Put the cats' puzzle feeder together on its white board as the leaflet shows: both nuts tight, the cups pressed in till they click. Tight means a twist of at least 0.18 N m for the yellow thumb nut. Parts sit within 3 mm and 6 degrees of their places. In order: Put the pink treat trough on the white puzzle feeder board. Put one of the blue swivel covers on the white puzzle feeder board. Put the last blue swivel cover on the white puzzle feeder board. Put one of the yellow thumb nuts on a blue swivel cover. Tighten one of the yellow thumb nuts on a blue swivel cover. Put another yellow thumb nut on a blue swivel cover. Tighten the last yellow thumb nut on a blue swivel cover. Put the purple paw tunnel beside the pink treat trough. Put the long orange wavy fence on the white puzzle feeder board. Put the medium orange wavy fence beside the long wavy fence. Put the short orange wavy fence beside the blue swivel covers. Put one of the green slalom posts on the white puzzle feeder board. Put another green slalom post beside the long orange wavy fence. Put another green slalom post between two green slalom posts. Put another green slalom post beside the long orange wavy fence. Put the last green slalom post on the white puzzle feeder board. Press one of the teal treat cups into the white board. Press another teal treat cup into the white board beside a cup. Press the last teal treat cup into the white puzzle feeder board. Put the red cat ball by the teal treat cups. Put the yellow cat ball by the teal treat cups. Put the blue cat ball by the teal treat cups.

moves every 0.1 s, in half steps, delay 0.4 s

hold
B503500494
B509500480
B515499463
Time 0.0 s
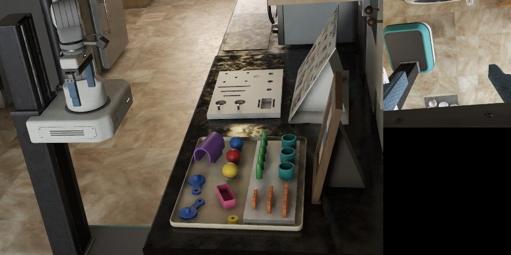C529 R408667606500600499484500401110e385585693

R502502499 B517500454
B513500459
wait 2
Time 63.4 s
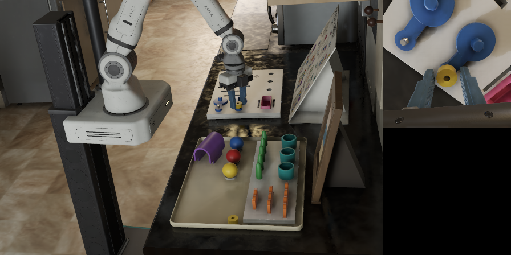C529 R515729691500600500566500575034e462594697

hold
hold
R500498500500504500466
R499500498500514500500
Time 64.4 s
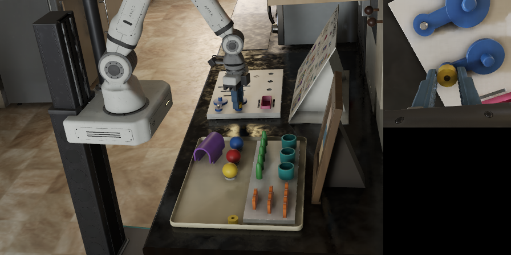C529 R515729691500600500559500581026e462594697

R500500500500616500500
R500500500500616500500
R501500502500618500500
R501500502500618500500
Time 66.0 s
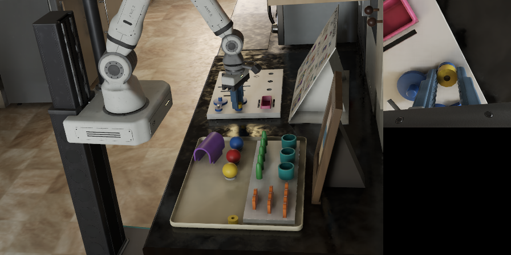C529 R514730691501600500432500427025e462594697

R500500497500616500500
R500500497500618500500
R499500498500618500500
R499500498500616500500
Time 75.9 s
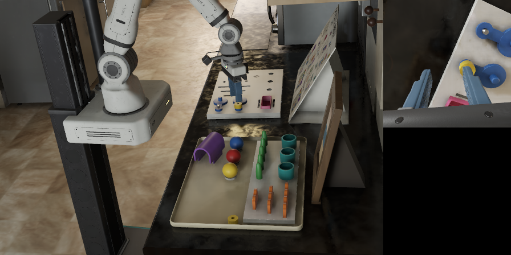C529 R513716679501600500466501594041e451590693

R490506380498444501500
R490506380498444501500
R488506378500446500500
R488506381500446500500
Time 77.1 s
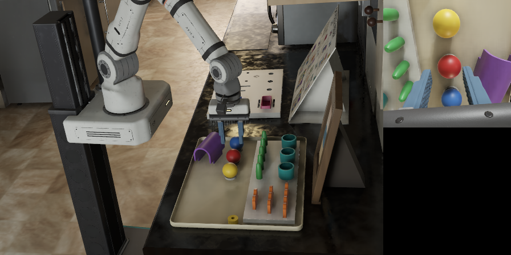C529 R506717604500600500400499507041e456604656

R488506381498446501500
R489508383500446500500
R491510382500448500500
R490522387499458498500
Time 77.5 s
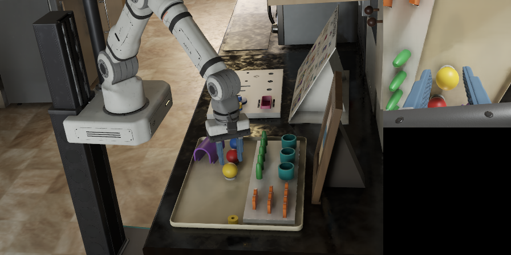C529 R504718583500600500403500474041e457611646

R491534399497472500500
R492542426497484500500
R497540460
R500528487
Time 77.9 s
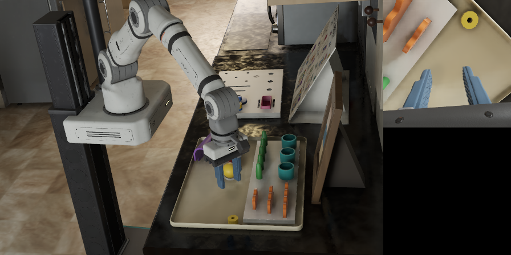C529 R502720559500600500420500440041e458625632

R502512499
hold
R498500501500500500500
hold
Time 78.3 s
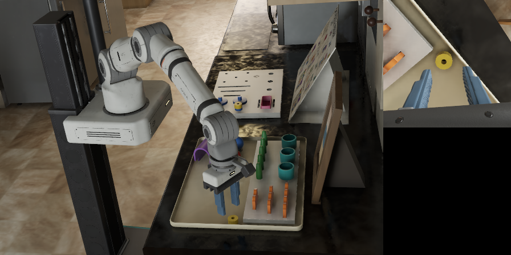C529 R500728543500600500429500429041e459641621

R501500502500498500500
R506502508500480500500
R510504517500460500500
R514506525502442499500
R513508528502436499500
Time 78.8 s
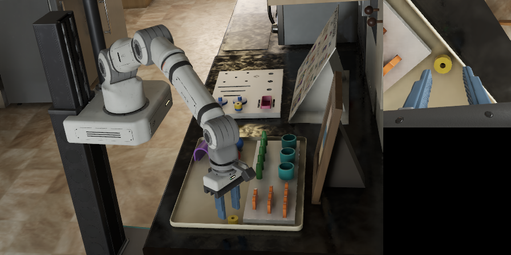C529 R500729543500600499429499429041e459641621

R511512522500448500500
R508516517500466500500
R504516509500482500500
R501514504
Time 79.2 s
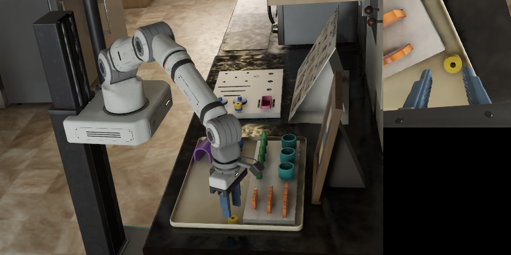C529 R502730546500600500453500412041e460640623

R502508506
R502502513
R503502520
R503502520
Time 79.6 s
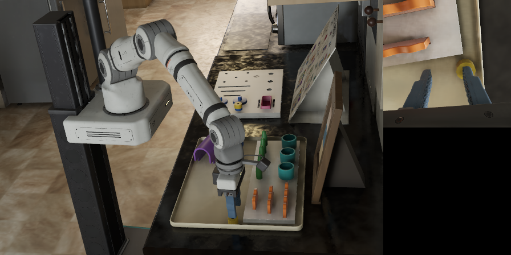C529 R504733549500600500474500403041e461639624

R503502520
R502502516
R501502512
R501502504
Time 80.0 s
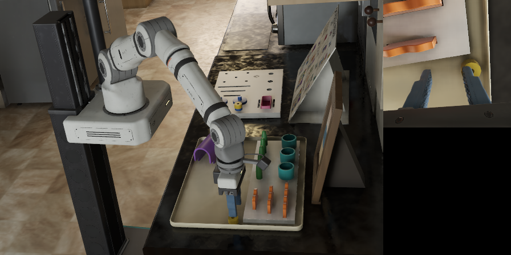C529 R504733552500600499474499403041e461636625

hold
hold
hold
R499492498
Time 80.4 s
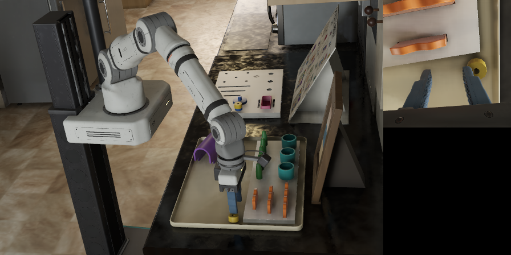C529 R505733555500600499474499403041e461634627

R498480497501498502500
R496462485500484500500
R492454476500470500500
R491470469502466499500
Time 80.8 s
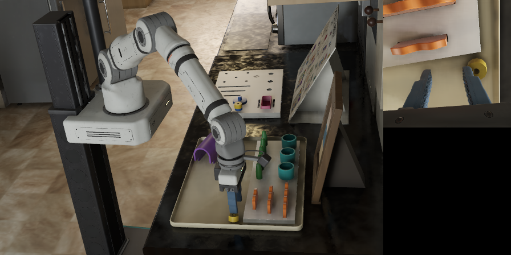C529 R505733555500600500474500403041e461634627

R492496473502472499500
R497518482500484500500
R500522493
R500516500
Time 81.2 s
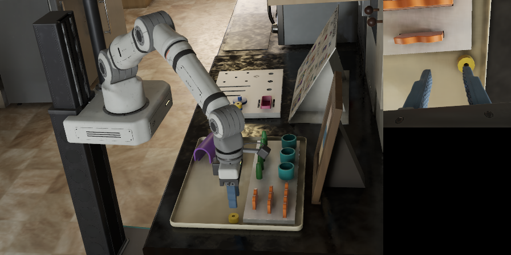C529 R503725551500600500490500401041e460634626

R498506501500500500500
hold
hold
R500500500
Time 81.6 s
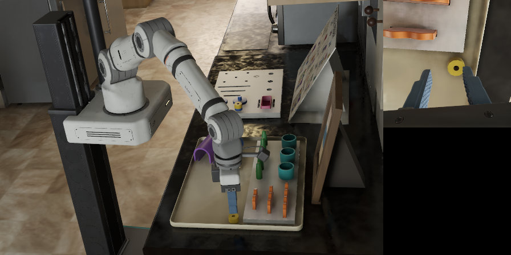C529 R503729548500600500497500400041e460638624

R500500500500500500489
R500500500
hold
hold
R500500497
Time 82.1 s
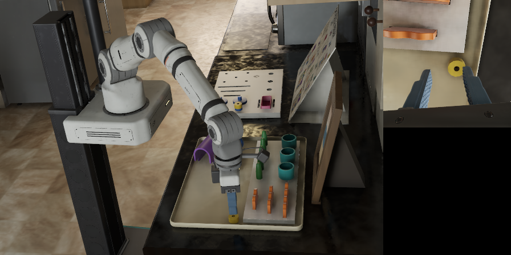C529 R503729548500600500497500400041e460637624

R500500493
R497502490
R499504488500498500500
R499504488
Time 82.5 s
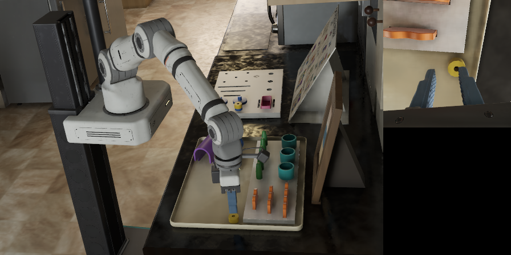C529 R503729548500600500497500400030e460637624

R498506491
R497508492
R499510496
R500512497
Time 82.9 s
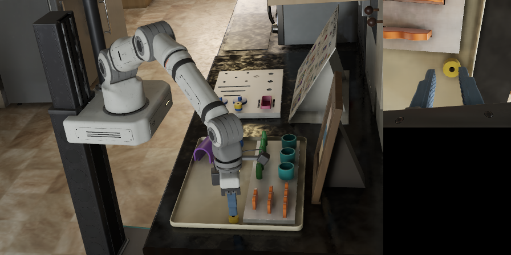C529 R503730546500600500498500400030e460640623

R500512500
R500512500
R500512500
R500512500
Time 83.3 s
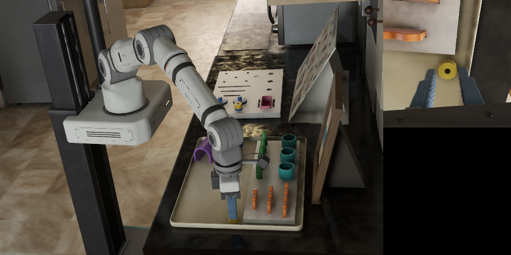C529 R502732545500600500498500400030e460642622

R500512500
R500510500
hold
hold
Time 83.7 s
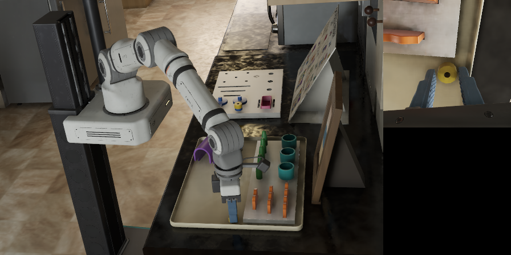C529 R503734545500600500498500400030e461643621

hold
R498500501500498500470
hold
hold
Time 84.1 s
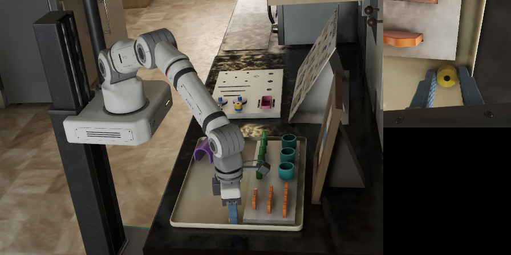C529 R503736545500600500498500400030e461644621

hold
hold
hold
R500494500
R501482502500502500500
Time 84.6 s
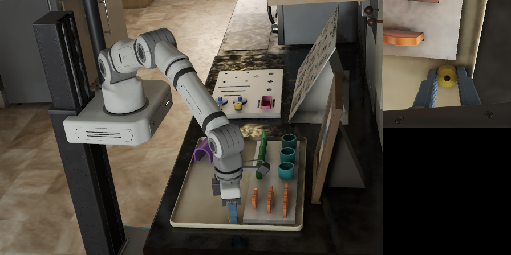C529 R502736545500600500499500400025e461644621

R502462506
R500438523
R498422547500496500500
R498426577500488500500
R496446601501480502500
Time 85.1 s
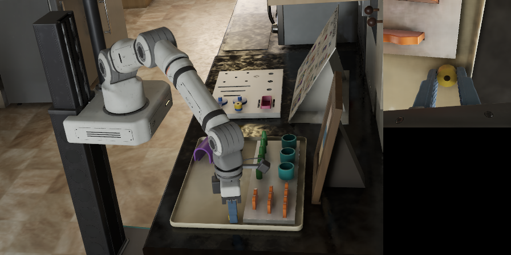C529 R503734545500600500498500400025e461643621

R497470615501470502500
R495484619503464500500
R494494622502462499500
R494498622502462499500
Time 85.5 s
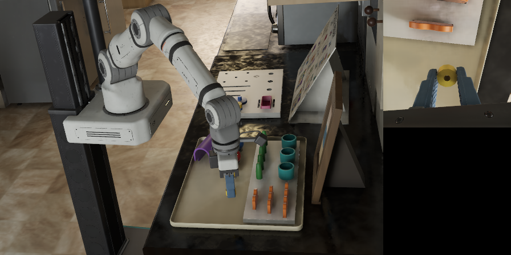C529 R502719559500600499505499400025e458624633

R496498621500462500500
R496498621501462502500
R496498621501464502500
R494498622503464500500
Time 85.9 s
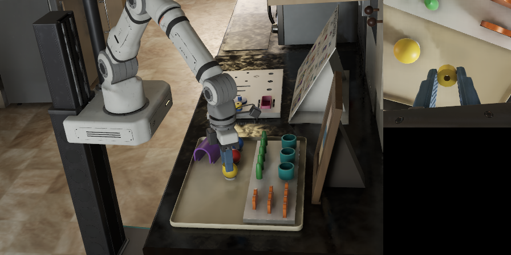C529 R501717583501600500530499405025e455609647

R494496622502462499500
R495496619502462499500
R495498619500462500500
R496498621500464500500
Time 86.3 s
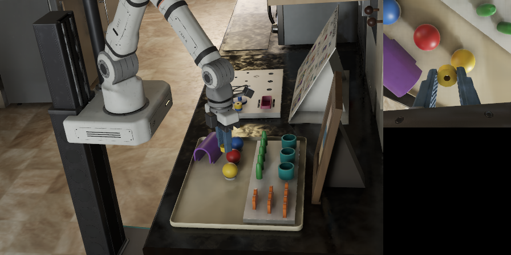C529 R500717608500600500554500416025e453599661

R496498621500464500500
R496498621503462500500
R496498621503462500500
R496498621503462500500
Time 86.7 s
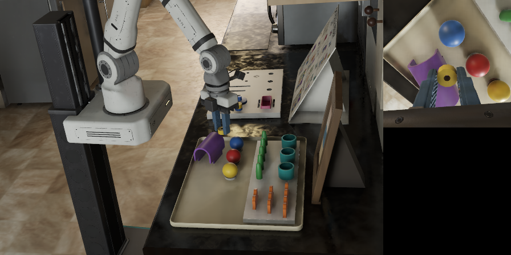C529 R500717629500600499572499431025e450594672

R496498621502464499500
R496498621502464499500
R496502621502464499500
R496510618503466500500
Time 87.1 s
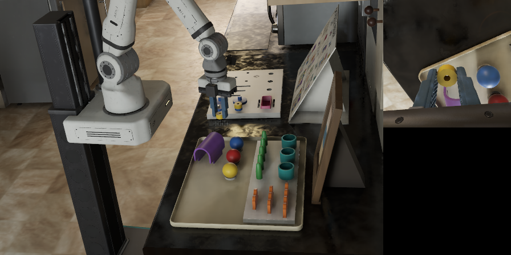C529 R499716657500600500589500455025e444588687

R496524608501476502500
R499534588500486500500
R500538553
R501532522
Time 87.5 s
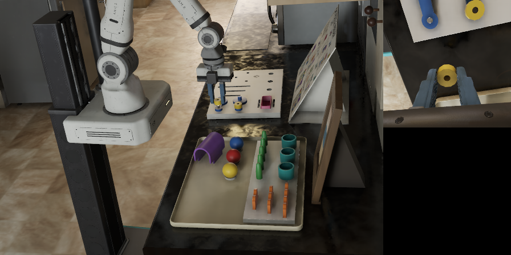C529 R498717679501600499597499476025e441587694

R502520503
hold
R500500500
hold
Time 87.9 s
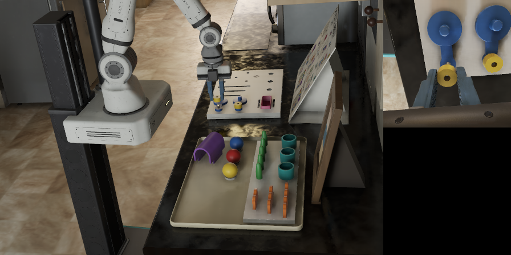C529 R497724694500600499599500485025e446588699

hold
R502502499
R500506497
R502510496
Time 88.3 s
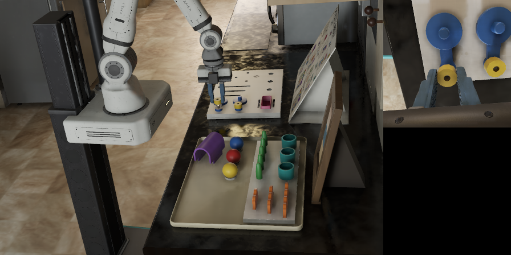C529 R497725694501600500599499485025e447588699

R502512499
R500514500
R498512501
R500508500
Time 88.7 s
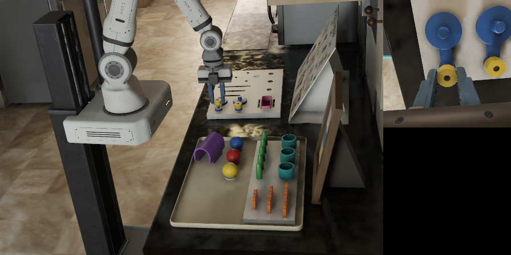C529 R497726693500600500599500485025e448589698

R500504500
hold
hold
R500502500500544500500
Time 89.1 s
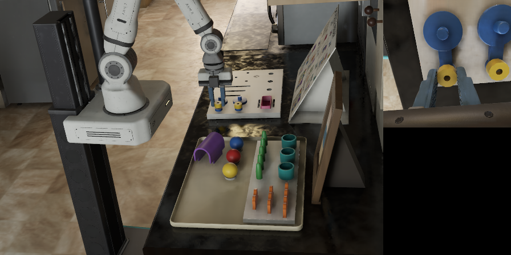C529 R498728693500600500599500485025e451589698

R500502500500590500500
R500502500500614500500
R500502500500616500500
R500502500502616499500
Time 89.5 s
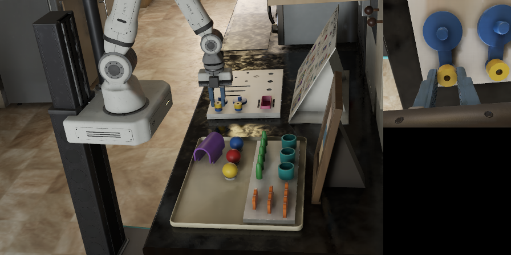C529 R498728693501600500597499475025e451589698

R500502500502616499500
R500502500500616500500
R500502500500616500500
R500502500500616500500
